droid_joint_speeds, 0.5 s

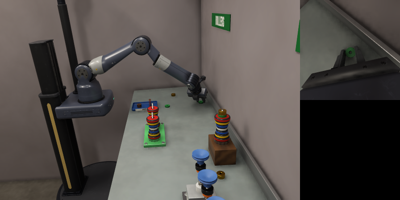R joints 6 74 50 50 50 82, 731 62 18, 32 56 -77, 87 -49 0, 31. Torso joints 520. Base. Camera 487 -1329 580, -5 93 -36, 100 2 -9

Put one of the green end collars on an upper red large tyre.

[0.02, -0.10, 0.08, -0.02, 0.03, 0.01, 0.79, 0.000, 0.000, 0.000, 0.000]
